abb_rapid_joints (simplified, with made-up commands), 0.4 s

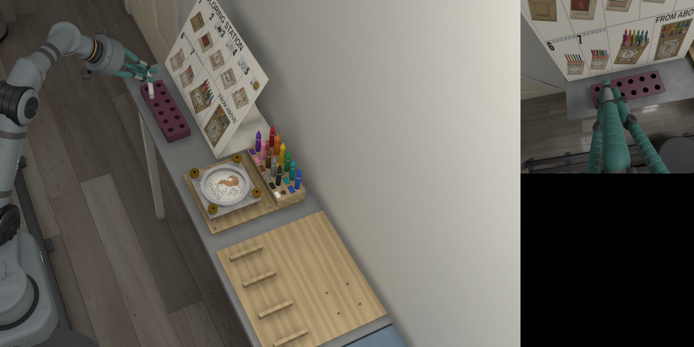R joints -80 32 38 62 -55 60 15, 589 494 976, 70 4 -72, 41 -84 35, 17. Torso joints 612. Base. Camera 296 -811 2295, 27 53 -81, 91 -41 4
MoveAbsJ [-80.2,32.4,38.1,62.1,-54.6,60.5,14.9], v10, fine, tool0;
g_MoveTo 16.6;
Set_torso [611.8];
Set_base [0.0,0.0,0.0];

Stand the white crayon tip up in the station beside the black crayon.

MoveAbsJ [-75.9,34.4,31.4,66.6,-49.7,58.2,7.4], v200, fine, tool0;
g_MoveTo 10.8;
